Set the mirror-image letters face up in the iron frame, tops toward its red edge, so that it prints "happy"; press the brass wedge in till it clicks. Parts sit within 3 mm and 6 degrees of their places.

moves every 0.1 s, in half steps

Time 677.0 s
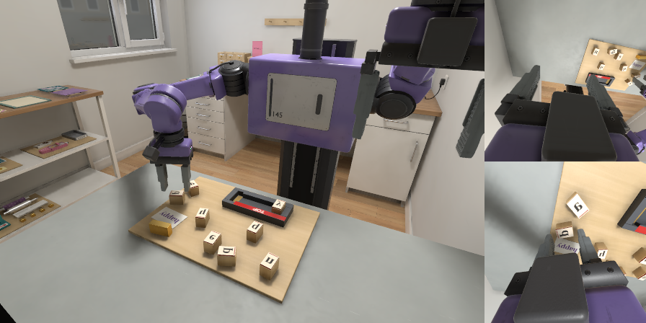C528 R459595395500600500600500497048e425555470 L548529319500600500412500547094e599481386

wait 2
R500500500
R500502500
R500512500
R500524500
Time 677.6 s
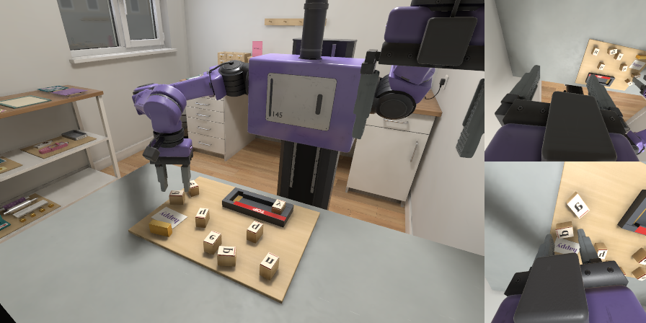C528 R459595395500600500600500498048e425555470 L548529319500600500412500547094e599481386

R500534500
R500534500
R500526500
hold
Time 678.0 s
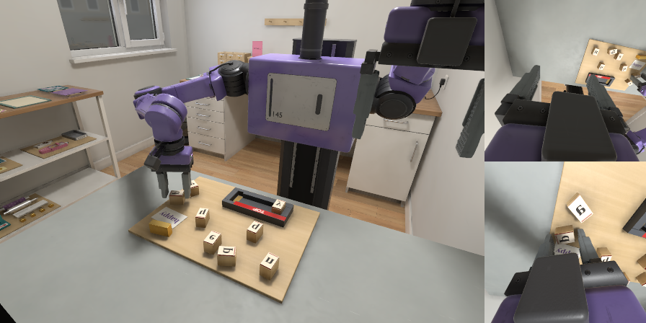C528 R459601395500600500600500498048e426558471 L548529319500600500412500547094e599481386

hold
hold
hold
R500500500500500500460
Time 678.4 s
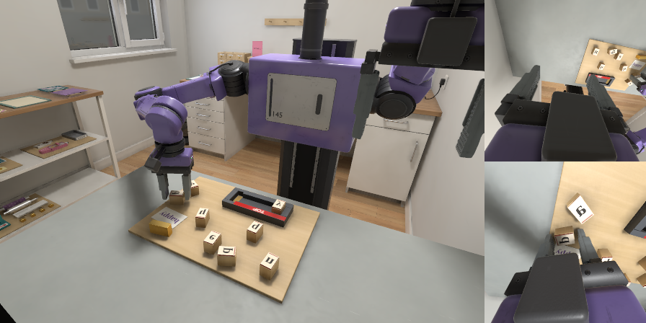C528 R459601395500600500600500498047e426558471 L548529319500600500412500547094e599481386

R500500500500500500460
R500500500500502500465
hold
R500490500
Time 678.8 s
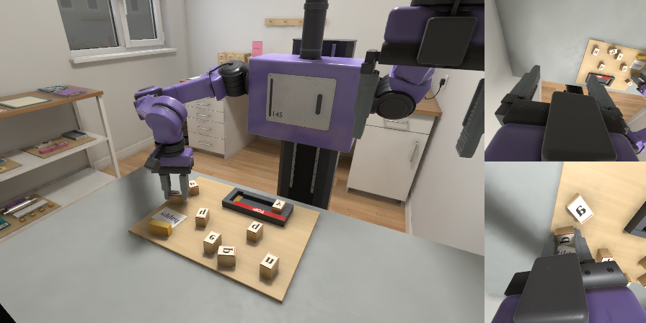C528 R459601395500600500600500497035e426558471 L548529319500600500412500547094e599481386

R500472500
R507448500500506500500e497480490
R519422498500516500500
R544424494500540500500
